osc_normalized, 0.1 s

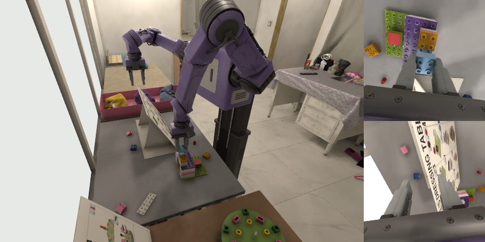R 380 -241 343, 0 0 -100, -97 26 0, 47. L 317 127 141, 1 0 -100, 97 -26 0, 30. Base. Camera 615 673 667, -41 -75 -53, -88 48 0

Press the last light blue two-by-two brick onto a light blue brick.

[0.000, 0.000, 0.000, 0.000, 0.000, 0.000, -0.01, 0.000, 0.000, 0.000, 0.000, 0.000, 0.000, 0.99, 0.000, 0.000, 0.000]
